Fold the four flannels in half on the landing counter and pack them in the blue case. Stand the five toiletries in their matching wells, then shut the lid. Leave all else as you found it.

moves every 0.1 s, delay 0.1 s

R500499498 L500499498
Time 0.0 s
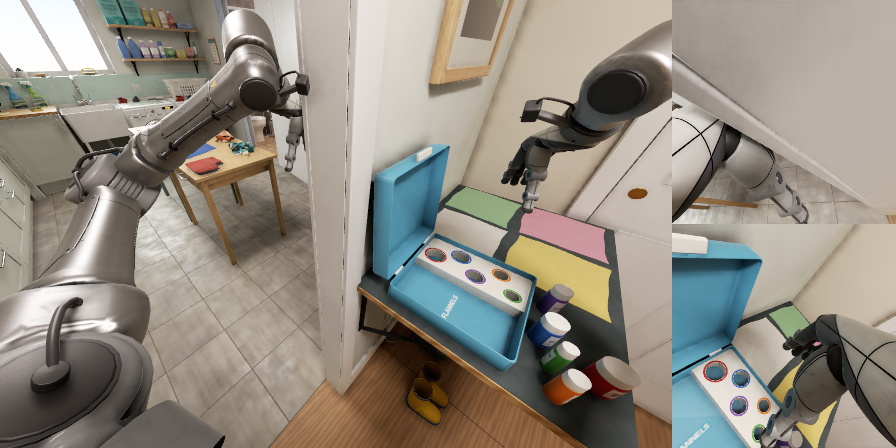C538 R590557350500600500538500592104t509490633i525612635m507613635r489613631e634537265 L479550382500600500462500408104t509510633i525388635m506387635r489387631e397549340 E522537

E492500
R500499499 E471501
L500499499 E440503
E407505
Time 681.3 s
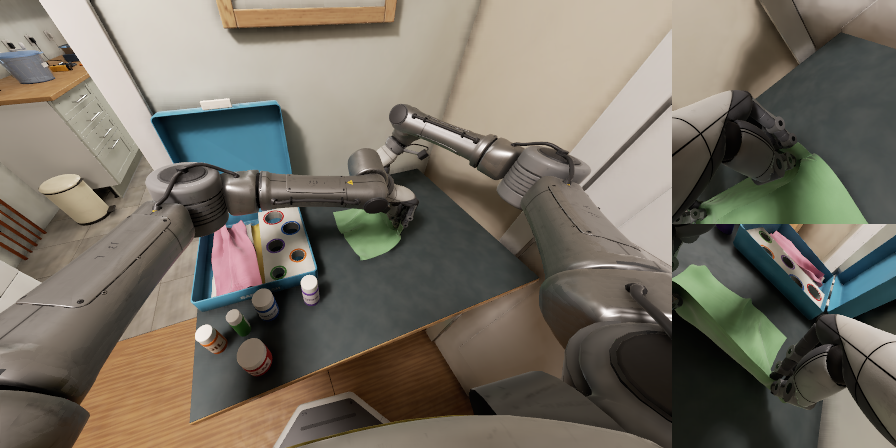C547 R529621405501599512406505467000t517542634i525554636m506551635r489551632e592562335 L543620364505600502406505467000t518455633i530446635m507445635r489448631e436562320 E488546

Rt502517494i497488495 L500499498t503472486
Rt502520492i497486494m500494497 Lt503472486
Rt502517494i497487495 L499499498t503472486
R496499498t502520492i496486494 L497499497t503472486
R493499497500500501500t501515495i496489496m500495498 L494499496500500501500t503472486
R490498495501500503500t502517494i497488495m500495497e498500501 L490499495499500502500t503472486
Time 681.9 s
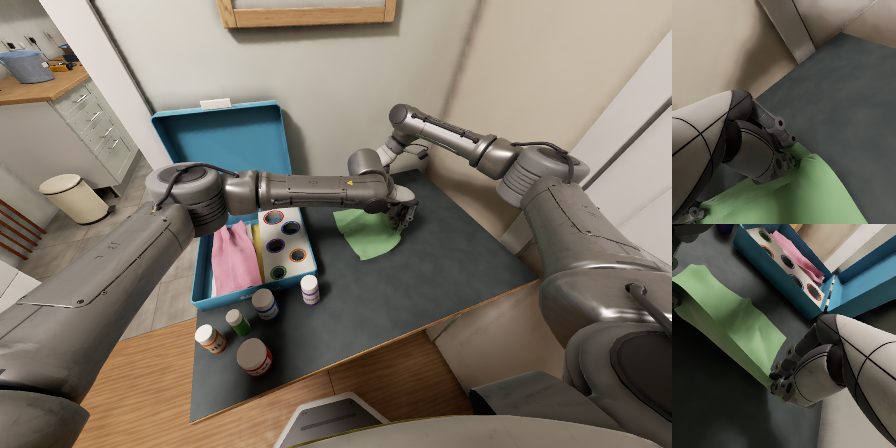C547 R529621405501599512406505467000t517542634i525553635m506551636r489551632e592562335 L543620363505600502406505467000t518455633i530446635m507445635r488448632e436562320 E488546

R488498494501500504500t502520492i497487494m499494496 L488499494499500503500t503472486
R486499493501500504500t502523490i495484493m499493496 L486499493499500503500t503472486
R485500493501500504500t502521492i495486494 L485499492499500503500t503472486
R484502493501500504500t502516494i494490496m500494497 L483502493498500504500t503472486
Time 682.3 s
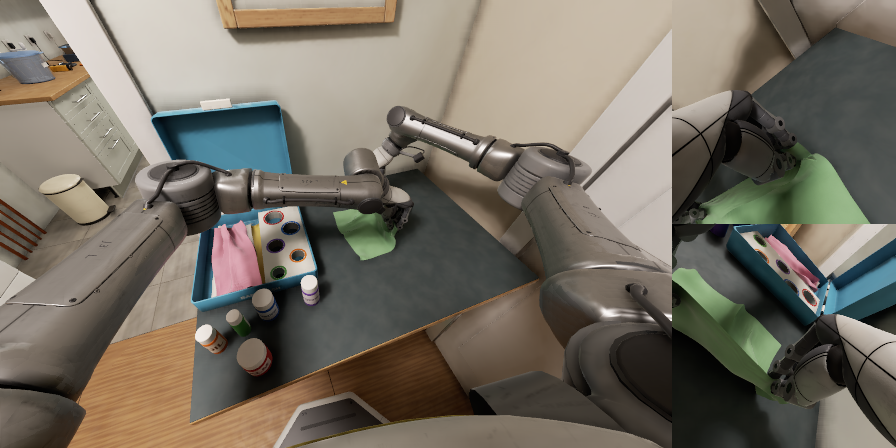C547 R524621403496599512406501467000t517542634i528552635m506551635r489551632e593563334 L538621361501600501406501467000t518455633i530446635m507445635r488448632e432560320 E488546

R484504493500500504500t502520492i493490495 L484504493498500504500t503472486
R485505494500500504500t502523490i493488494m500493496 L485505493499500503500t503472486
R485507494501500504500t503526488i494484492m499491495 L485507493499500503500t503472486
R485509494501500503500t503529487i495481491 L486509493499500503500t503472486
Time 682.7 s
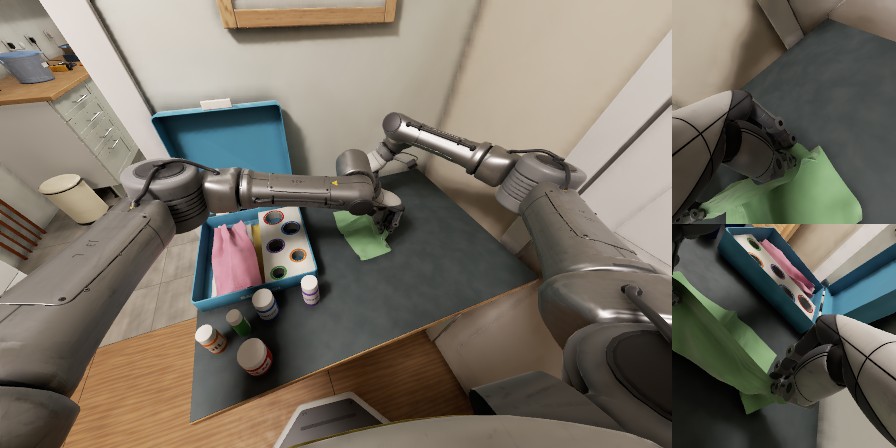C547 R517622401491599513406495467000t517542634i525554635m507551636r489551632e593566334 L531623359496600499406496467000t518455633i530446635m507445635r488448632e428560320 E488546

R487510494500500503500t504532484i493480490m499489494 L487510493499500503500t503472486e494500499
R488511495500500503500t503528487i493482492m501491495 L488510494499500502500t503472486
R489512495500500503500t503530486i493481491 L490511494499500502500t503472486
R491512496t504531484i493480490m499490494 L492511495499500502500t503472486
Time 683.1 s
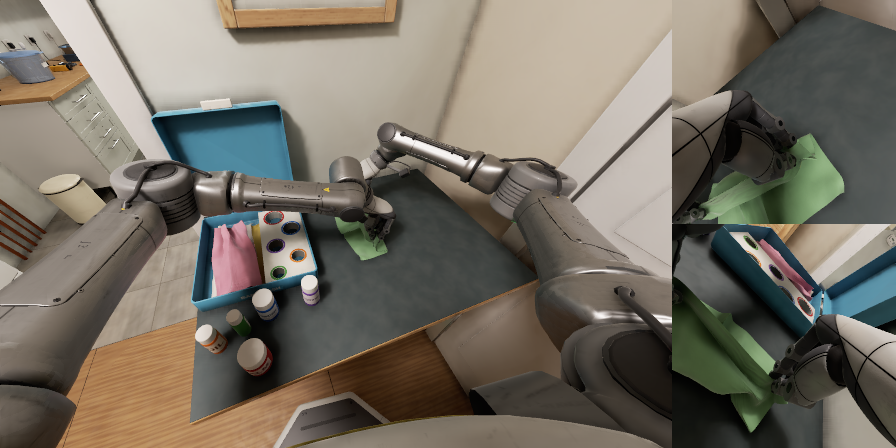C547 R511627399486598513406491467000t517543634i526553635m506551636r489551632e592570334 L525627357492600497406491467000t518455633i530446635m507445635r488448632e424560320 E488546

R493510497500500502500t504531484 L494510496500500502500t503472486
R495507497t504531484 L495508497t503472486
R497505498500500501500t504531485 L497505497500500501500t503472486
R498502499t504531485 Lt503472486
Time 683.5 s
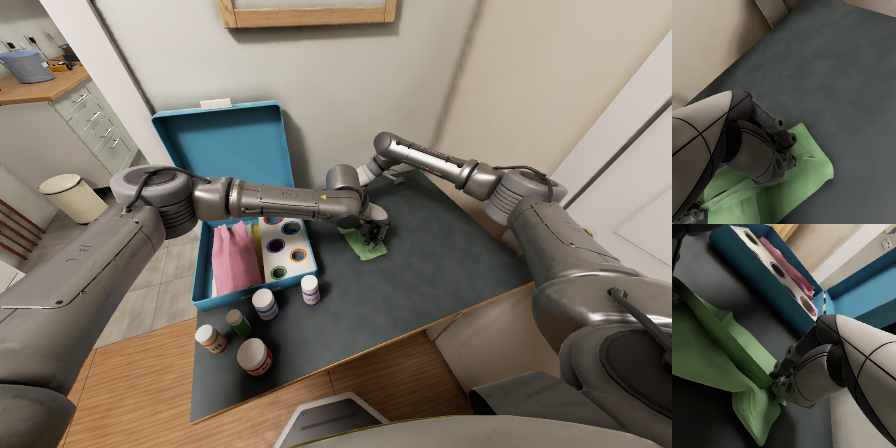C547 R508632398484598512406488467000t517543634i526553635m506551635r489551632e590573333 L522632356489599496406489467000t518455633i530446635m507445635r488448632e423562319 E488546

Rt504531485 L500500498t503472486
Rt504531485 L500499498t503472486
Rt504531485 Lt503472486
Rt504531485 L500498498t503472486
R500495499t504531485e497495503 L500494499t503472486
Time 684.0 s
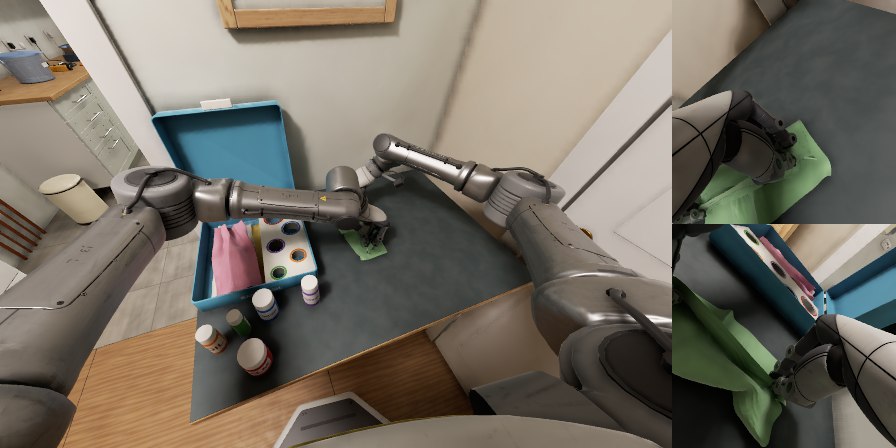C547 R508633397483598512406488467000t517543634i526553635m506551636r489551632e590574333 L522633356489599496406488467000t518455633i530446635m507445635r488448632e423562319 E488546

R501490499501500499500t504531485 L501489499500499499500t503472486
R502484499t504531485 L501483499501499498500t503472486
R502479498501500498500t504531485 L501479500501500498500t503472486
R501474498501499497500t504531485 L501474501501500498500t503472486
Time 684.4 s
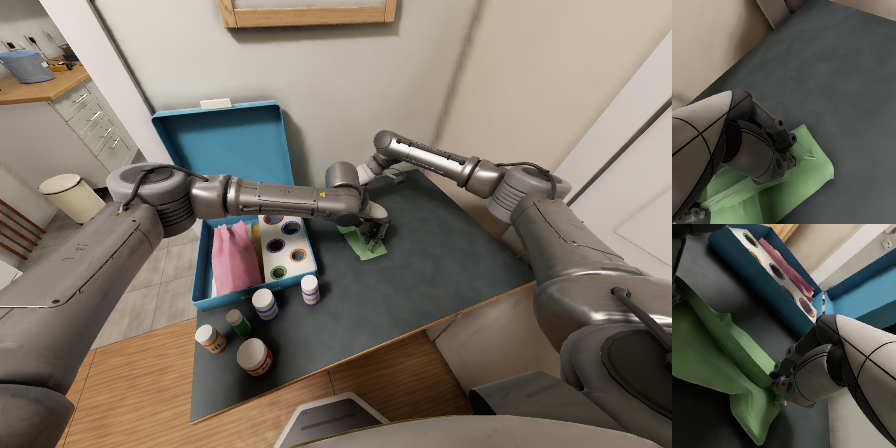C547 R508629397484598513406489467000t517543634i526553635m506552636r489551632e591571333 L522629356490599496406489466000t518455633i530446635m507445635r488448632e422561319 E488546

R501472498501499497500t504531485 L501472500501500497500t503472486
R501471498502500497500t504531485 L499472499501500497500t503472486
R500471498501500497500t502523490i495484493m500492496 L499471500501500497500t503472486e495484500
R498471498501500498500t501515494i496488495m500494497e497482504 L499471499t503472486
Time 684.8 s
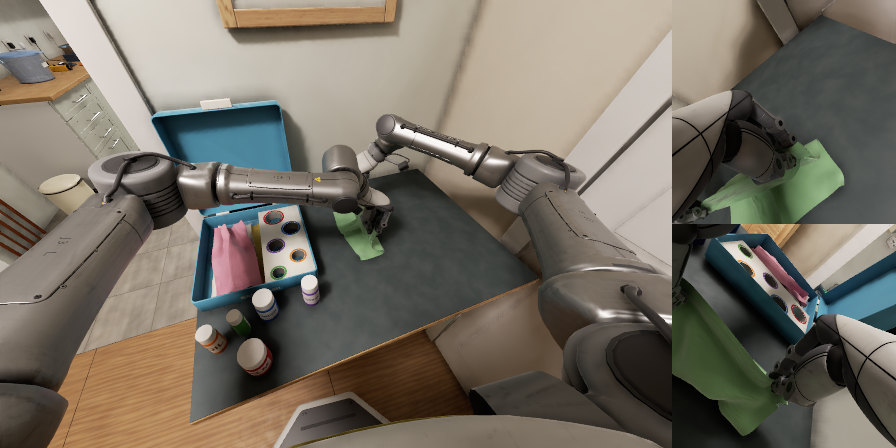C547 R509618397488598515406494466000t517544634i526553636m506552636r489551632e593564334 L523618357494600498406493466000t518455633i530446635m507445635r489448631e420555319 E488546

R498471498501500498500t501513495i497489495e496483504 L498471498500500498500t503472486
R497470498t501514495e496485503 L497470498501499498500t503472486
R496471498500500498500t501514495m500495497 L496471498501500498500t503472486
R496471498t501515495 L495471497500500498500t503472486
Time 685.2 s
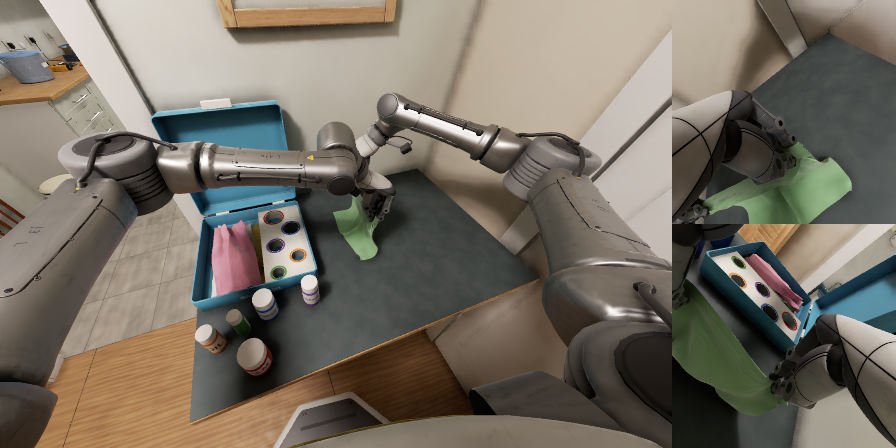C547 R509605397491598516406497466000t517542634i526553635m506551636r489551632e593556335 L523605357497600499406497466000t518455633i530446635m507445635r489448631e417547319 E488546

R495472497501500498500t501515495 L495473497500500498500t503472486
R495473497t501515495 L495473497t503472486
R494472497501500499500t501515495 L494473496t503472486
R491472496t501515495 L491472495t503472486
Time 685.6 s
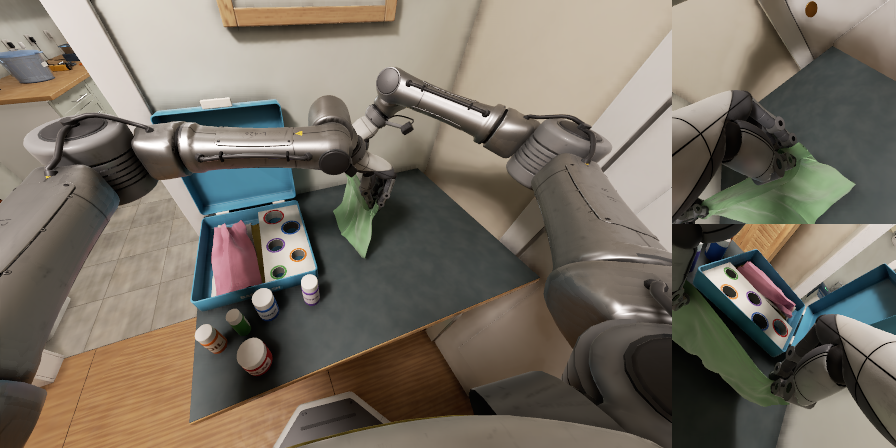C547 R507593396493598517406499466000t517542634i526553635m507551636r489551632e592550336 L521593356500600499406499466000t518455633i530446635m507445635r489448631e414541318 E488546

R488473494t501515495 L488472495t503472486
R485473493501500500500t501515495e490485504 L486473494t503472486
R484475493t501515495 L484476493t503472486
R482479492t501515495 L483479492t503472486
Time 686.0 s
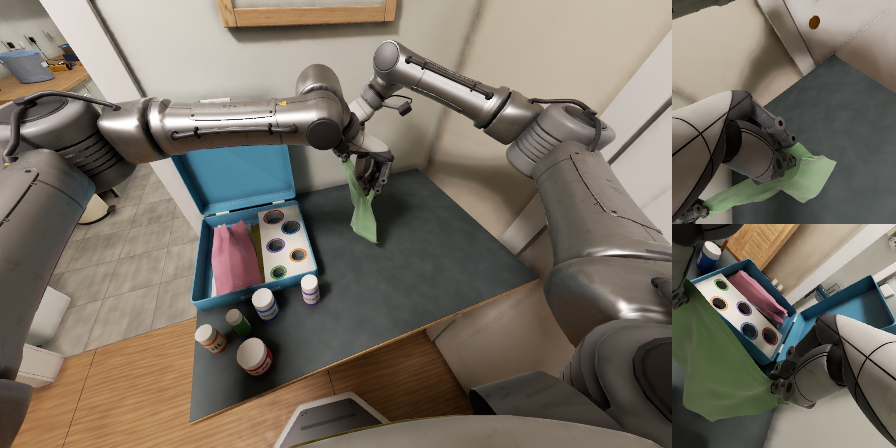C547 R503582395494598517406500466000t517542634i526553635m507551636r489551632e589545337 L516582354500600499406499466000t518455633i530446635m507445635r489448631e410535316 E488546

R481484492501500501500t501515495 L481484492500500500500t503472486
R479486492t501515495 L479486492t503472486
R478489491t501515495 L478489491t503472486
R477492490501500500500t501515495 L477492491t503472486
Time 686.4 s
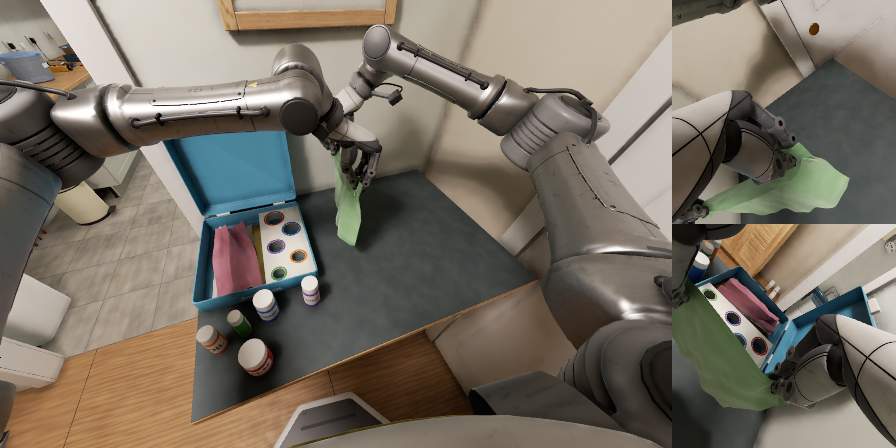C547 R495575392493598519406500466000t517542634i526553635m507551636r489551632e585542338 L508575352500600500406500466000t518455633i530446635m507445635r489448631e402532313 E488546

R479494491t501515495 L479494491t503472486
R484496493t501515495 L484496493t503472486
R489497495t501515495 L489498495t503472486
R495499497t501515495 L495499497t503472486
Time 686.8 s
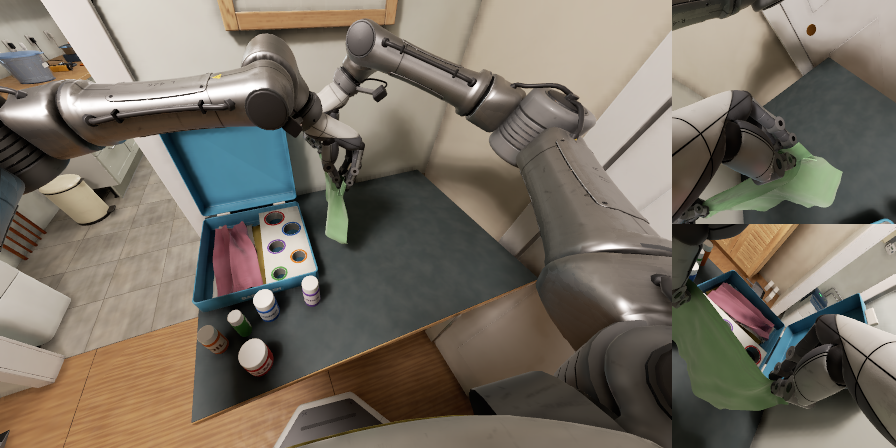C547 R486573389493598519406500466000t517542634i526553635m507551636r489551632e581541340 L500573349500600500406500466000t518455633i530446635m507445635r489448631e395531309 E488546

R499499498501500501500t501515495 Lt503472486
Rt501515495 Lt503472486
Rt501515495 Lt503472486
Rt501515495 Lt503472486
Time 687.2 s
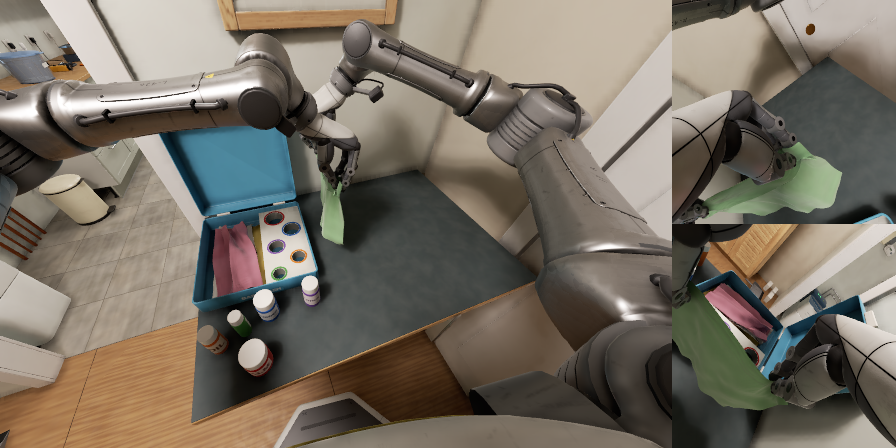C547 R485573388493598520406500466000t517542634i526553635m507551636r489551632e580541340 L499573348500600499406500466000t518455633i530446635m507445635r489448631e393531308 E488546

Rt501515495 L499499498t503472486
Rt501515495 Lt503472486
Rt501515495 Lt503472486
Rt501515495 Lt503472486
